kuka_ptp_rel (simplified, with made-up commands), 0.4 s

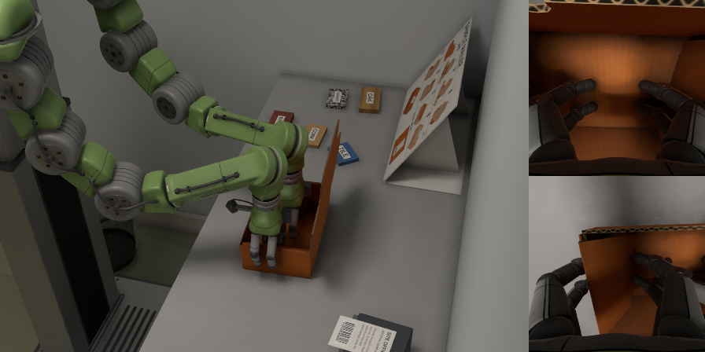R joints -16 12 14 82 129 138 51, 506 -74 42, 0 2 -100, -5 100 2, 52, tips 19 -37 145, 18 31 144, -18 31 144, -18 -36 144. L joints -18 6 34 56 40 -118 -29, 521 53 6, 1 0 -100, -6 100 -1, 55, tips 19 35 135, 18 -35 135, -18 -36 136, -18 36 135. Torso joints 726. Base. Camera 876 -1179 1253, -24 72 -65, 96 28 -4

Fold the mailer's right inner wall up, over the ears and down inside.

R: PTP_REL {A1 0.42, A2 -0.07, A3 -0.72, A4 -0.32, A5 0.37, A6 -1.68, A7 0.60}
R: GRIP(37.3)
R: SET_thumb({thumb_x 0.0, thumb_y 4.6, thumb_z -2.2})
R: SET_index({index_x 0.0, index_y -5.1, index_z -2.6})
R: SET_middle({middle_x 0.0, middle_y -5.0, middle_z -2.5})
R: SET_ring({ring_x 0.0, ring_y 5.2, ring_z -2.9})
L: GRIP(66.1)
